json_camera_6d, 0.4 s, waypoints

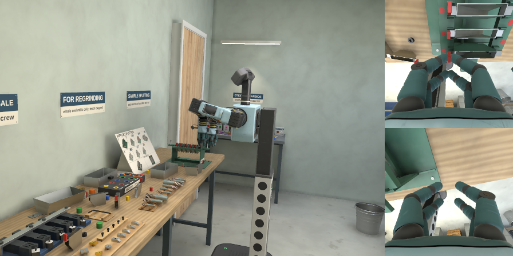R 155 130 2591, -5 99 14, 48 -10 87, 22, tips 18 -19 131, 19 19 131, -19 19 131, -19 -19 131. L 71 114 2390, -4 99 15, 30 -13 94, 0, tips 19 8 130, 19 -7 131, -19 -6 130, -19 4 130. Base. Camera 623, 5 -99 -14
{"right": {"position": [0.155, 0.130, 2.591], "rotation": [-0.876, -0.112, 0.469, 0.479, -0.101, 0.872], "gripper": 0.022, "thumb": [0.018, -0.019, 0.131], "index": [0.019, 0.019, 0.131], "middle": [-0.019, 0.019, 0.131], "ring": [-0.019, -0.019, 0.131]}, "left": {"position": [0.071, 0.114, 2.390], "rotation": [-0.953, -0.088, 0.290, 0.300, -0.134, 0.945], "gripper": 0.000, "thumb": [0.019, 0.008, 0.130], "index": [0.019, -0.007, 0.131], "middle": [-0.019, -0.006, 0.130], "ring": [-0.019, 0.004, 0.130]}, "base": [0.000, 0.000, 0.000]}

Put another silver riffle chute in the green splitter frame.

{"right": {"position": [0.155, 0.130, 2.591], "rotation": [-0.876, -0.112, 0.469, 0.479, -0.101, 0.872], "gripper": 0.022, "thumb": [0.018, -0.019, 0.131], "index": [0.019, 0.020, 0.131], "middle": [-0.019, 0.018, 0.131], "ring": [-0.019, -0.018, 0.131]}, "left": {"position": [0.070, 0.131, 2.392], "rotation": [-0.953, -0.090, 0.290, 0.300, -0.137, 0.944], "gripper": 0.000, "thumb": [0.019, -0.016, 0.116], "index": [0.019, 0.030, 0.103], "middle": [-0.019, 0.027, 0.105], "ring": [-0.019, -0.030, 0.104]}, "base": [0.000, 0.000, 0.000]}
